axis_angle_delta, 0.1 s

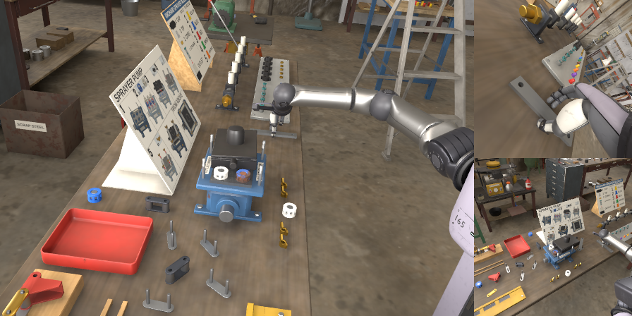R 349 -654 14, 0 0 -100, -31 -95 0, 33, tips 13 16 104, 20 62 105, 6 61 105, -8 34 55. Base. Camera 805 552 677, -23 -82 -52, -97 22 8

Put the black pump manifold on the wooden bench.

position: 0.0 0.0 1.9; gripper: 3.2; thumb: 0.0 0.0 0.0; index: 0.0 -0.1 0.0; middle: 0.0 0.1 0.0; ring: 0.0 0.0 0.0
base: 0.0 0.0 0.0
